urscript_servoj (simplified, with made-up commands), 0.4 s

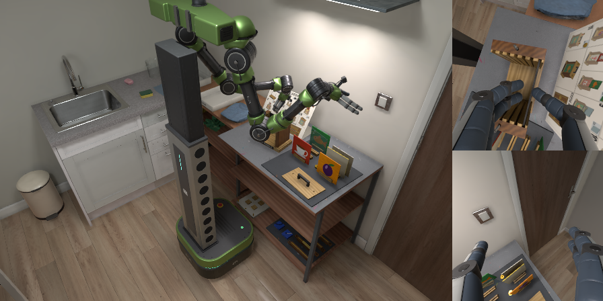R joints 56 10 133 57 -94 77, 472 -559 559, 71 -50 -50, -57 -82 0, 126, tips 0 -75 146, 12 74 147, -12 74 147. L joints -34 27 66 -33 -83 -137, 556 -10 227, -23 25 -94, 95 27 -16, 13, tips 0 16 145, 12 -15 147, -12 -15 147. Torso joints 842. Base. Camera -748 -1258 1331, 45 64 -63, 80 -60 -4
right: servoj([0.9801, 0.1814, 2.3160, 1.0000, -1.6449, 1.3483])
right: rq_move(0)
right: set_thumb([0.000, -0.075, 0.146])
right: set_index([0.012, 0.074, 0.147])
right: set_middle([-0.012, 0.074, 0.147])
left: servoj([-0.5858, 0.4708, 1.1592, -0.5789, -1.4522, -2.3943])
left: rq_move(228)
left: set_thumb([0.000, 0.016, 0.145])
left: set_index([0.012, -0.015, 0.147])
left: set_middle([-0.012, -0.015, 0.147])
set_torso([0.842])
set_base([0.000, 0.000, 0.0000])

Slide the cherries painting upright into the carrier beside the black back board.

right: servoj([0.9808, 0.1818, 2.3149, 1.0008, -1.6449, 1.3483])
left: servoj([-0.4849, 0.3722, 1.3402, -0.4708, -1.5743, -2.1978])
left: set_thumb([0.000, 0.015, 0.145])
left: set_middle([-0.012, -0.016, 0.147])
set_base([0.000, 0.000, 0.0003])
